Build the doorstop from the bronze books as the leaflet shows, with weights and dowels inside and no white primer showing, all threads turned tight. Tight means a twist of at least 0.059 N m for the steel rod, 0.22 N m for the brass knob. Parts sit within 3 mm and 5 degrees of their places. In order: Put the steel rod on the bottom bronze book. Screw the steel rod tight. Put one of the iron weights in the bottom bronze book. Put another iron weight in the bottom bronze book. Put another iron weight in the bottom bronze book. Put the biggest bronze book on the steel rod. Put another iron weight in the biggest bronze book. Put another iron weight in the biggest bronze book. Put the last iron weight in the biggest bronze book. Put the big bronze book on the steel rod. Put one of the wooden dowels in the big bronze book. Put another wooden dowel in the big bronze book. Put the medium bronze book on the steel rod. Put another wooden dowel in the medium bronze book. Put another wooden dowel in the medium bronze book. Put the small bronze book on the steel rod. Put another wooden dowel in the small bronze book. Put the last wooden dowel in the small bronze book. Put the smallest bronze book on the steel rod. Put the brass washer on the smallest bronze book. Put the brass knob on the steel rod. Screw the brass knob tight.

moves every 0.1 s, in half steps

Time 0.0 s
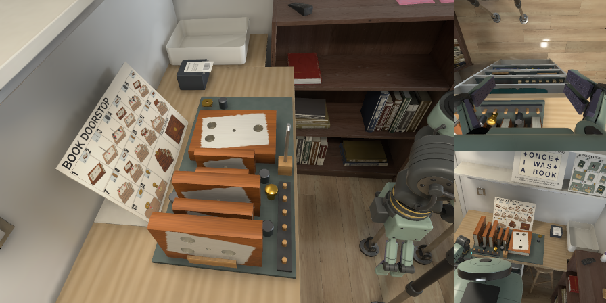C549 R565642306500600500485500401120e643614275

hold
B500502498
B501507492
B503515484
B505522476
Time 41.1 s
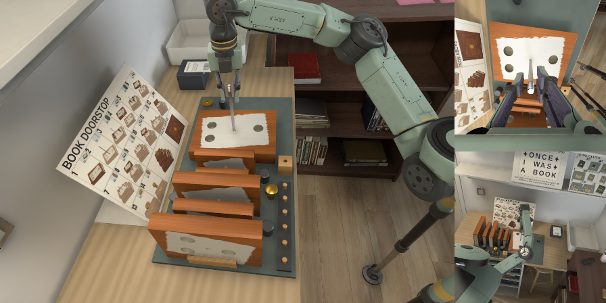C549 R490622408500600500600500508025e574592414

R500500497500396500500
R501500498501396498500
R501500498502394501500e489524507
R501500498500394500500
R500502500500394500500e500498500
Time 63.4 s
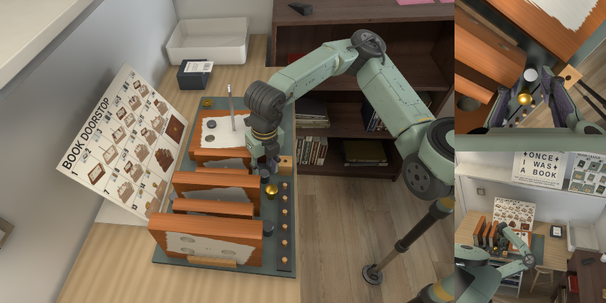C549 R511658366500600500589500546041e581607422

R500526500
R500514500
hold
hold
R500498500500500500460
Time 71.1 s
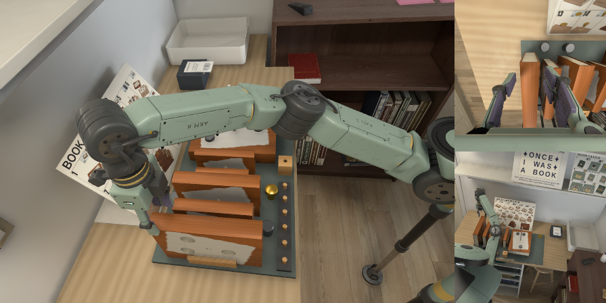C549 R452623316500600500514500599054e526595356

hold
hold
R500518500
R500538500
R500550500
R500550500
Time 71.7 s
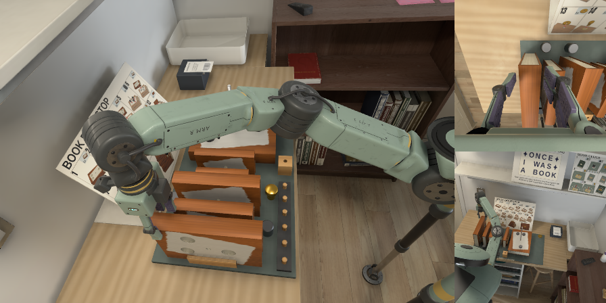C549 R452630315500600500514500599054e525598360

R500540500
R500532500
R498518499
hold
hold
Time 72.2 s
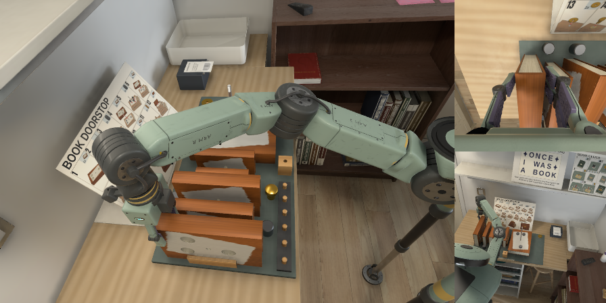C549 R452637315500600500514500599054e524601363

R503498500500500500460
R500498500500500500460
R500500500500500500460
hold
hold
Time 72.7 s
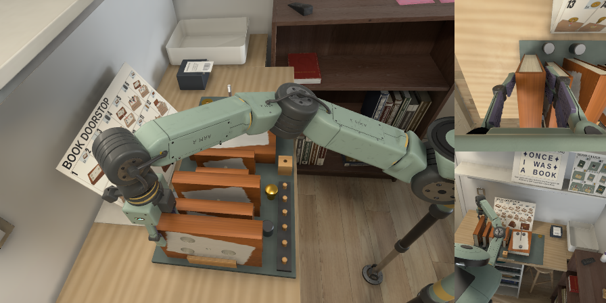C549 R452637315500600500514500599051e525601363

R500500500500500500460
R500500500500500500460
R500500500500500500490
R500500500500500500490
R500500500500500500490
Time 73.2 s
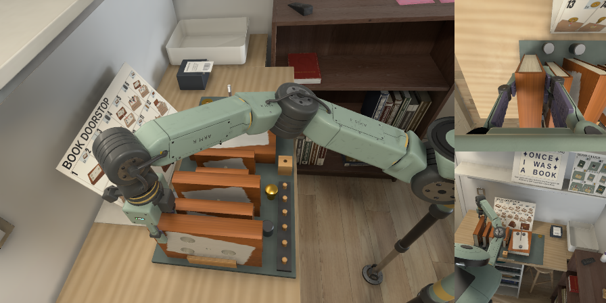C549 R452637315500600500514500599040e525601363

hold
hold
hold
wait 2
R517476498501500514500
R535452495503500525500e533470558
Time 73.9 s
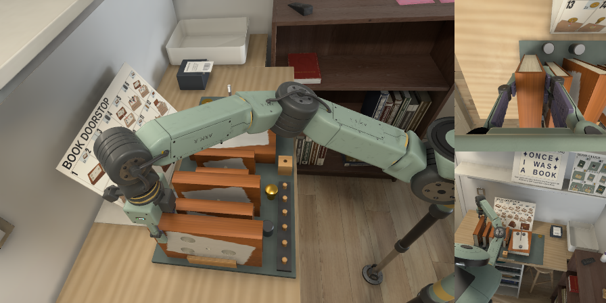C549 R453635315497600501514500599040e526600365

R553438492503500534500e544462569
R559438491505500535500e548462565
R564444491503500534500e540478556
R567446490505500532500e535486546
R570454490504500529500e531488538
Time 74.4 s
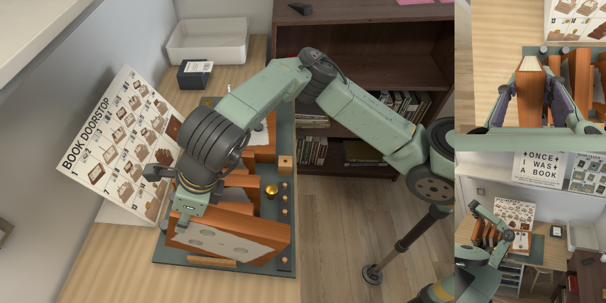C549 R468620313461592505514500599040e538592383

R571460488504500529500e523498532
R577462488503500531500e524494527
R577468488504500529500e528482523
R580474488504500529500e532476518
R580478488504500529500
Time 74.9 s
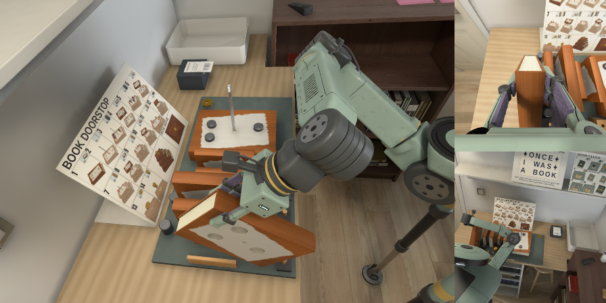C549 R489610310432573509514500599040e547588391

R577482488504500529500
R570478490504500527500
R550452492503500518500
R528422497500502510500
R511400506488502508500e512490504
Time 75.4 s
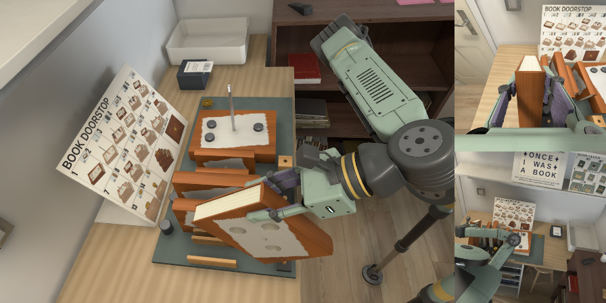C549 R504600308418556511514500599040e554580391

R502394520474504513500
R494404542467504515500
R492424563466504516500
R490446585467504515500e538558577
R489462599469506513500
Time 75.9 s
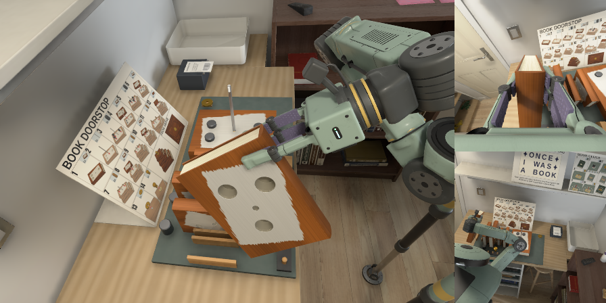C549 R503579321412548499515529595040e560588403

R490472608467504512500
R491484606468502510500
R491496606470502509500
R491504606468502508500
R491510606464500509500e531626538
